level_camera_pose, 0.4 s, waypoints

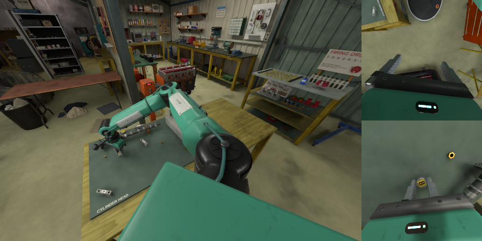R -374 623 463, -1 100 0, -91 0 42, 29. L -417 89 -223, 1 100 0, 17 0 -98, 110. Base. Head -66 38. Camera 663, 0 62 78, 100 0 0
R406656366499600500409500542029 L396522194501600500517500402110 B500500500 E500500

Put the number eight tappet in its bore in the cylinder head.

R407653366500600500410499543000
